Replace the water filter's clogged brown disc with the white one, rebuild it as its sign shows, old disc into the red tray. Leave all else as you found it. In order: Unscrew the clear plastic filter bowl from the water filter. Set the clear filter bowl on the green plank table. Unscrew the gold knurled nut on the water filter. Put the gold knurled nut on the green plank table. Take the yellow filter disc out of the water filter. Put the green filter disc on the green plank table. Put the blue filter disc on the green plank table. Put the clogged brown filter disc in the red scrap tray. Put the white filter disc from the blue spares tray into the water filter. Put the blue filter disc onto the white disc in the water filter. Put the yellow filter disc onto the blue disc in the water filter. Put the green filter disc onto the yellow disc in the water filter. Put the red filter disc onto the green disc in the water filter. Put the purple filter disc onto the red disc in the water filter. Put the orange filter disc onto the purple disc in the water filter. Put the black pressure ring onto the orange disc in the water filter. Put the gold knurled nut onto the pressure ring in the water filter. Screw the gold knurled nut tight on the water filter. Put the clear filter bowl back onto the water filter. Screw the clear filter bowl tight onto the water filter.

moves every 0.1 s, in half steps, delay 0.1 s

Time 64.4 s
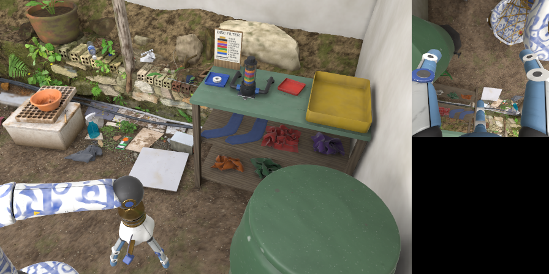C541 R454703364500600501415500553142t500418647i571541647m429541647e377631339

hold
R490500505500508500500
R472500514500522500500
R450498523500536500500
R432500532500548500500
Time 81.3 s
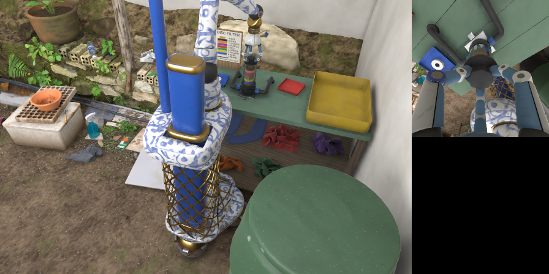C541 R560704644500600500526500403035t500475645i523514645m478513645e506600598

R502498501500386500500
R502496501499388502500
R501496503499390502500
R501498503500388500500
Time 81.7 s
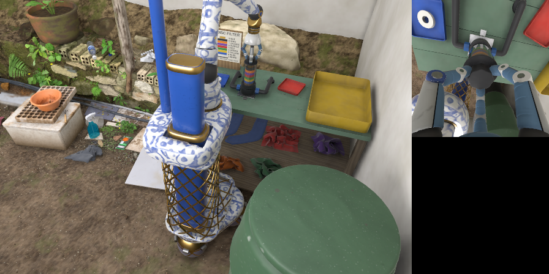C541 R560704644500600500590500455035t500475645i522514645m478513645e509600595

R501498503500388500500
R501498503500388500500
R501498503499388502500
R501498503499388502500
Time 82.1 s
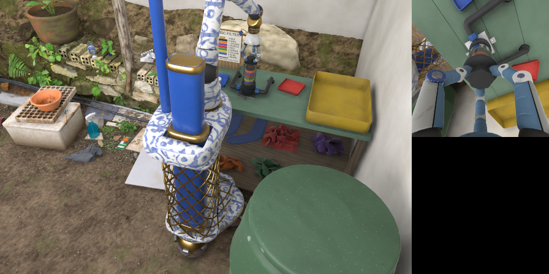C541 R560704643500600500593500537035t500475645i522514645m478513645e512599593

R501498503500388500500
R501496503500388500500
R501496503498388499500
R501498503500388500500
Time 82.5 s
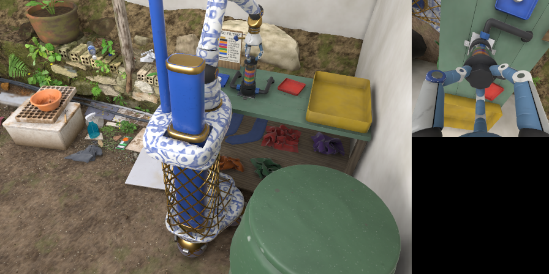C541 R560704644500600500534500594035t500475645i523513645m478513645e514599591

R501498503500390500500
R501498503498390499500
R499498502498388499500
R499498502500388500500
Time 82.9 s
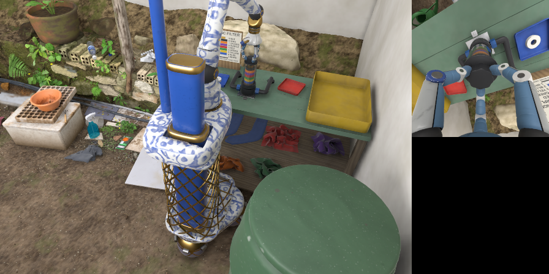C541 R560703644500600500452500588035t500475645i523513645m479513645e516599589

R499498502500388500500t500534480i460474466m540477467
R502498501498388499500
R502500501498388499500m533470470
R502502501499386502500i457479466m531467470
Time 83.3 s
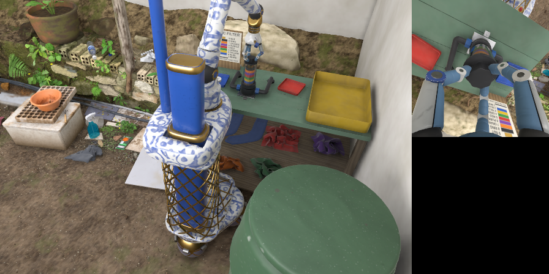C541 R560703644500600500403500523035t500475645i525507645m486521643e518598588

R502502501499388502500i456485468m528464471
R501502503500394500500t500535479i457488469m527462470
R501502503500418500500m527461470
R501502503500444500500i456489470m527460469
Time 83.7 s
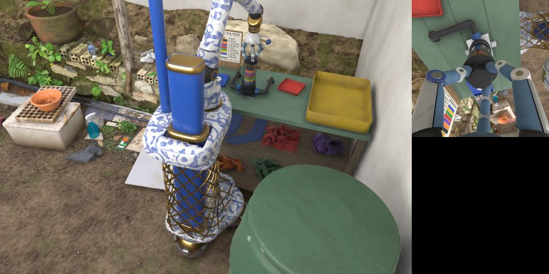C541 R560703644500600500416500446035t500475645i525505644m486522643e520598586

R501502503500458500500i456490470m527459469
R501504503499460502500t500535478m527458468e523504487
R501504503497460501500e553508469
R501504504500470500500i458490471m528458467e551510467
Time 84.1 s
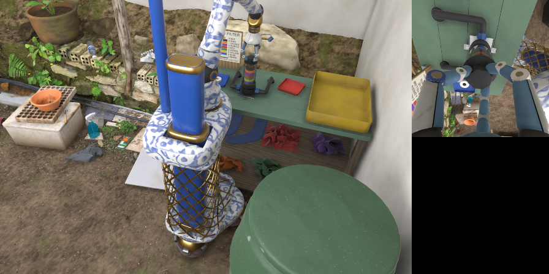C541 R560703643500600499438499421034t500474645i522507644m482520644e525599583

R498504506503486499500t501534479
Rt501535478m532459466
R497504508500500500500t501535479i461489472
hold
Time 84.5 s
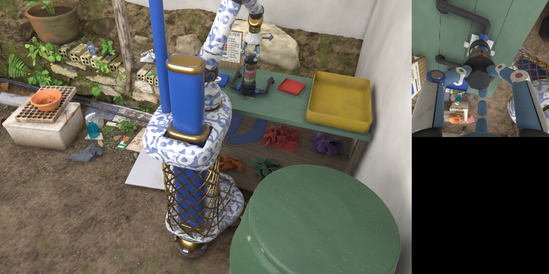C541 R560702643500600500447500415034t500474645i520509644m479518644e528600580

Rt501535478m532458465
R496504507t500519491i480492489m525475483
Rt500499500i500499500m502500500
R496506507i501500500m501501500
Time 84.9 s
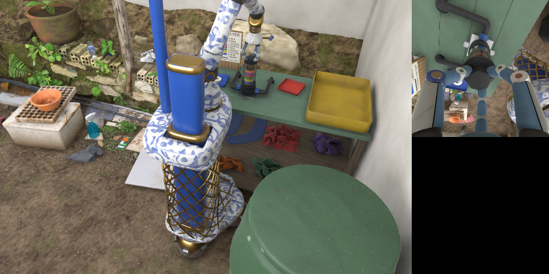C541 R561702643499600500447499415035t500474645i519510644m478518645e528600580

Rt500499500i501501500m499500500
Rt500498500m498499501
Rt500497500i499501499m497499500
Rt500496500i500501499m496500500
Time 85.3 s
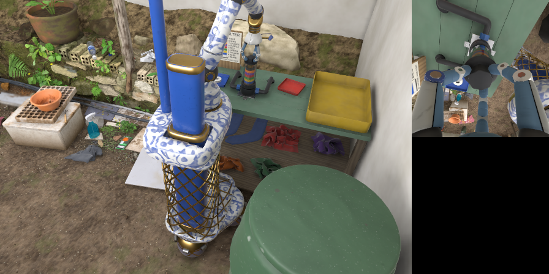C541 R560703644500600500448500415041t500472645i524512645m477521645e528600581

Rt500498500
Rm499501500
Rm501500500
Rm501500500
hold
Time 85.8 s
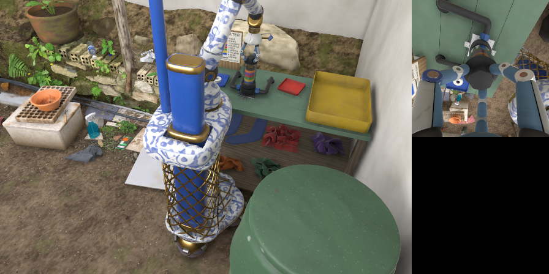C541 R560703644500600500447500415045t500469645i525512644m475520645e528600581

hold
Ri498500500
R500500500500526500500
R500500500500572500500
R500498500501604498500i498500500
R499498502501614498500
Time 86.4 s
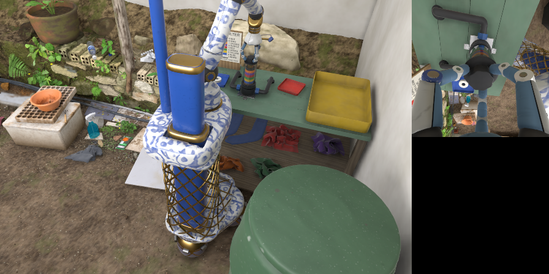C541 R560703644500600500421500439045t500469645i525512645m475521645e526599582

R497498501500614500500i497500500
R500500500502616501500
R500500500503616499500i496500499
R499500502500616500500i495500499
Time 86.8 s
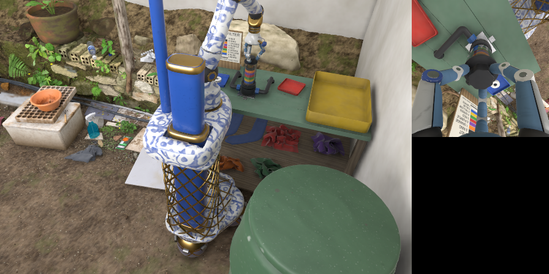C541 R560703644500600500402500521046t500469645i526512646m475521645e523599583

R499500502500614500500
R502500501500614500500i495500498
R502498501500614500500
R502498501501616498500
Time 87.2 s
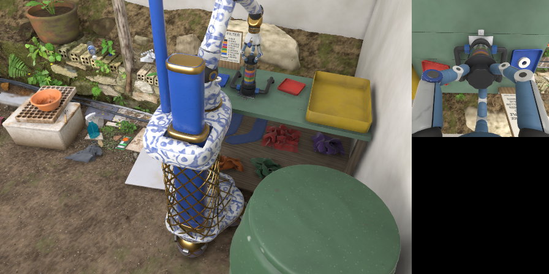C541 R560703644500600500452500588045t500469645i526513645m475521645e521599585

R502500501501614498500
R500500500502614501500i495499499
R500500500502616501500
R503500499500614500500
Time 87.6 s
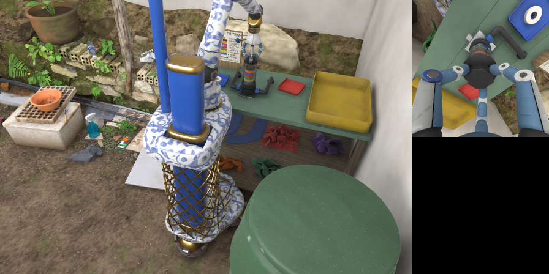C541 R560703644500600500535500594044t500469645i524513644m475521645e519599587

R503500499500616500500
R501500498500614500500
R501500498501614498500i497500499
R500498500501614498500
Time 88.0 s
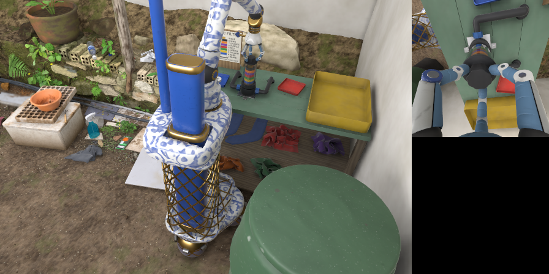C541 R560703644500600500594500534044t500469645i523512644m475521645e517599588

R500498500500616500500i498500499
R501500498500616500500
R501500498501614498500
R498500499501612498500
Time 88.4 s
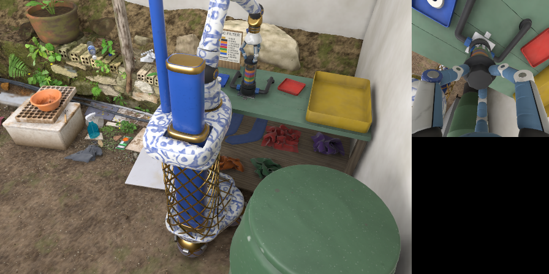C541 R560703644500600500586500449044t500469645i523512644m475521645e515599590

R498500499502614501500i499500500
R500500500502614501500e497498503
R500498500500616500500
R498498499500614500500
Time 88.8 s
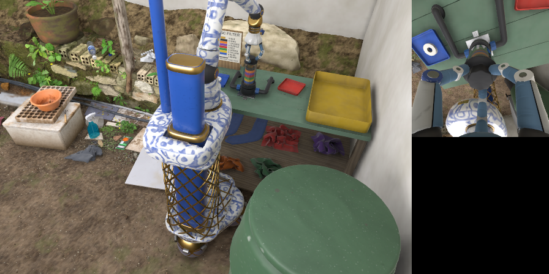C541 R560703644500600500518500402044t500469645i524512644m475521645e514599591

R498500499501598498500
R498500499501570498500i498500500
R498500499500550500500
R500500500500542500500
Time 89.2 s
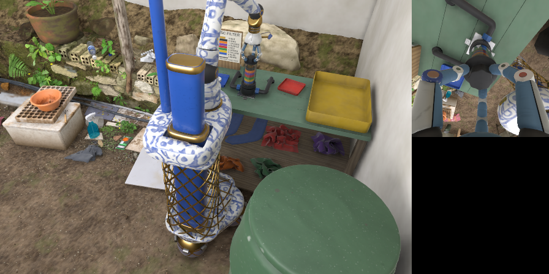C541 R560703644500600500455500411045t500469645i525512645m475521645e512599592

R497502501500542500500e480506521
R498500499499538502500i497500499e460510537
R497498501500522500500
hold
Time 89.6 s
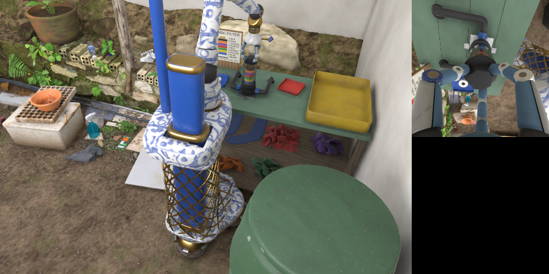C541 R560703644500600500431500427045t500469645i526512645m475521645e507600597

Ri495500499
hold
R499500502500500500500t500500502i501504502m498495502e494504506
R500500500500506500500t500505502i502503502m502493502e487506514
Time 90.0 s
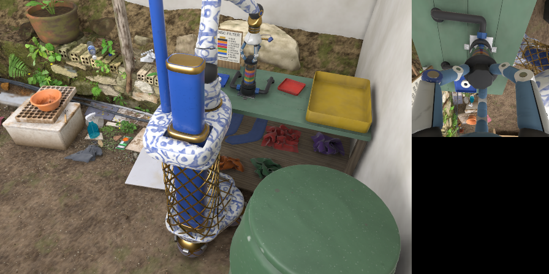C541 R560703644500600500430500428045t500469645i526513645m475520645e506600598

R500500500500510500500t500498501i500502501m497497501e484506516
R500500500t500509497i486492495m511492496
Rt500520491i471484486m525485487
Rt500531484i462478474m536479476
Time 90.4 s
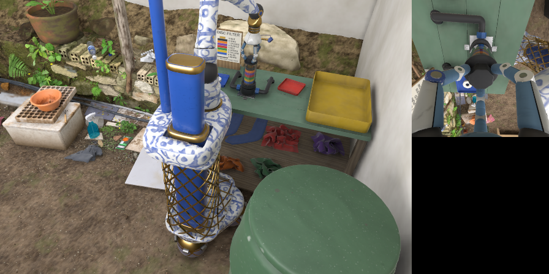C541 R560703644500600500427500431039t500473645i524514646m476514645e504601600

R500498500500490500500t500529485i462478473m535480476
R500498500500448500500
R500498500500406500500
R500496500500386500500
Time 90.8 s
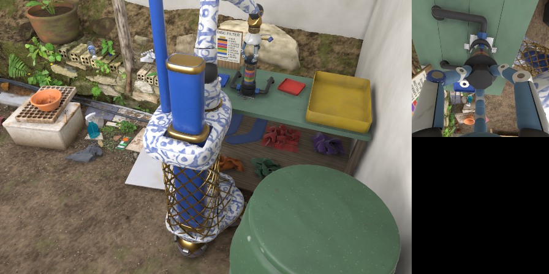C541 R560703644500600500448500415036t500475645i522514646m477512645e506600598

R502496501500384500500i464478474m535482476
R502498501500384500500
R502498501500384500500
R502496501500384500500
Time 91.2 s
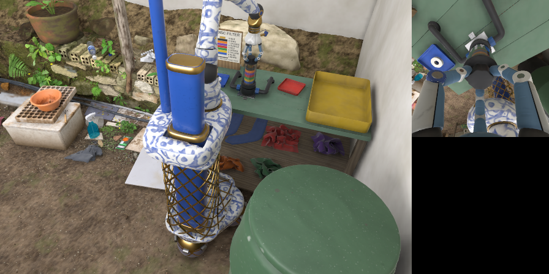C541 R560703644500600500532500405036t500475645i522514646m477512645e509599595

R502496501500384500500
R502498501500386500500
R502498501498384499500
R501496503498384499500i465477474m536483476
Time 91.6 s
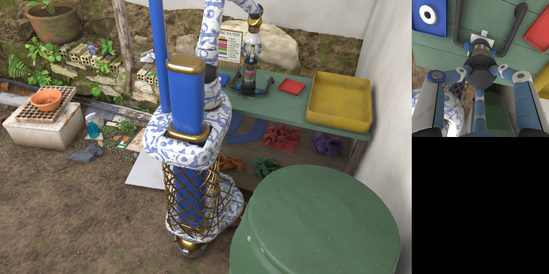C541 R560703644500600500593500463036t500475645i522514646m477512645e511599592

R501496503500384500500
R502498501500384500500
R502498501500384500500
R501496503499384502500
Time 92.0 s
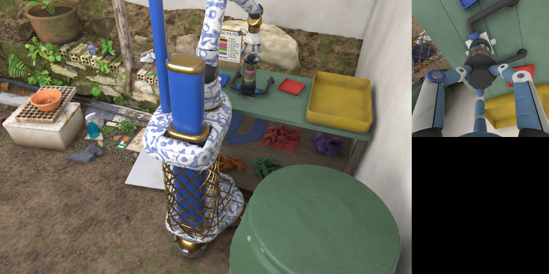C541 R560703644500600500583500556036t500474645i522513646m477512645e514598590

R501498503500384500500
R501498503500386500500
R501496503498384499500
R501498503498384499500m536484476
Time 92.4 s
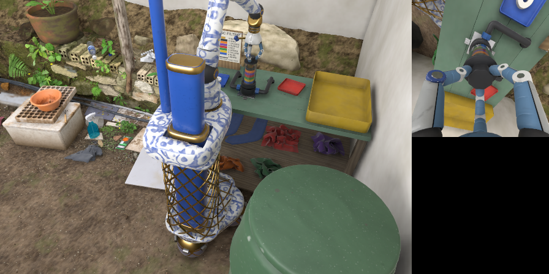C541 R560703644500600500521500598036t500474645i523513646m477512645e516598589

R501498503500382500500
R501496503500382500500
R501496503500384500500
R499498502500386500500
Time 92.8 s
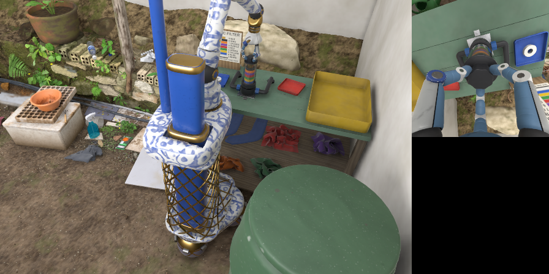C541 R560702644500600500438500578036t500474645i523513646m478513645e518598587

R500498500500384500500
R500498500498384499500
R502498501498386499500
R502498501500386500500
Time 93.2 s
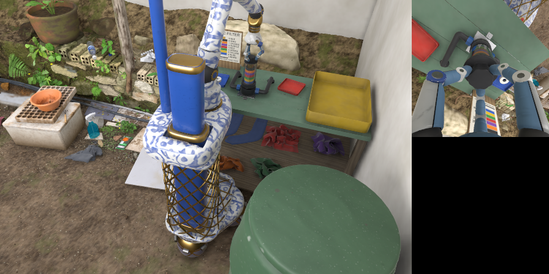C541 R560702644500600500400500503036t500475645i523513646m478513645e519598586

R500498500500392500500
R500498500500420500500
R502498501500446500500
R502498501500458500500
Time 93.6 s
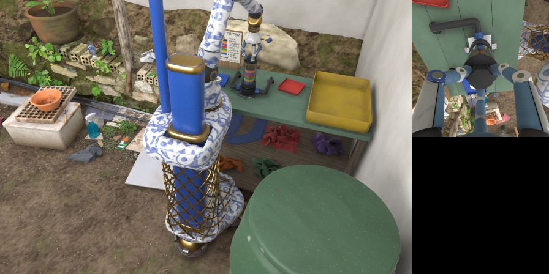C541 R560702644500600500421500439036t500475645i523513646m478514645e521598585

R502498501500460500500
R503500499500462500500e533504477
R503500499500468500500e552508465
R504498499500482500500
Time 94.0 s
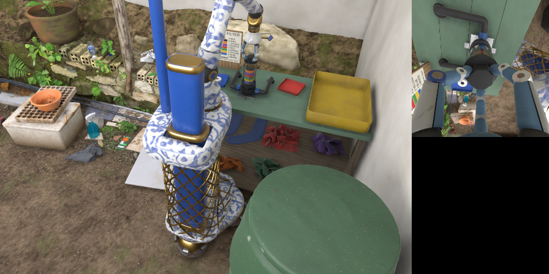C541 R560702644500600500443500418036t500475645i523513646m478513645e527599581

R502498501500494500500i463478473
hold
hold
Rt500518492i474484485m525488487
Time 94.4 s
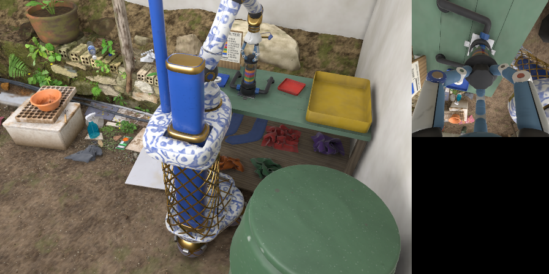C541 R560702644500600500447500415037t500474645i523514646m477514645e528599580

R503500499t500504499i493496498m507497498
Rt500499500i501500500m499500500
Rt500499500i501500500m499500500
Rt500498500i501501500m499501500
R502502501t500498500i502501500
Rt500494500i505503500m497502500
Rm496503500
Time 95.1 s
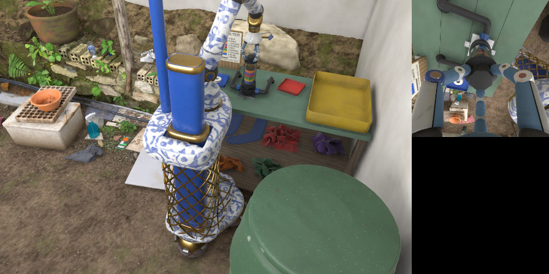C541 R560702644500600500447500415044t500470646i526516646m474516646e528600580

Rt500495501i504502500m495503501
Rm497501501
hold
hold
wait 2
